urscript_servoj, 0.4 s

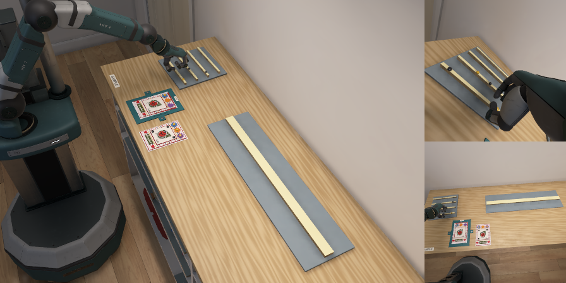R joints -91 29 93 22 -1, 30 629 48, 1 -1 -100, -4 100 -1, 4, tips 18 33 106, 18 60 108, 6 44 74. Torso joints 470. Base. Camera 1304 180 1063, -62 29 -73, 43 90 0
servoj([-1.5950, 0.5039, 1.6233, 0.3769, -0.0139])
rq_move(245)
set_thumb([0.018, 0.033, 0.106])
set_index([0.018, 0.060, 0.108])
set_middle([0.006, 0.044, 0.074])
set_torso([0.470])
set_base([0.000, 0.000, 0.0000])

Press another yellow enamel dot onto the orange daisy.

servoj([-1.6723, 0.6552, 1.3658, 0.4750, -0.0076])
set_thumb([0.018, 0.034, 0.106])
set_base([0.000, 0.000, 0.0001])
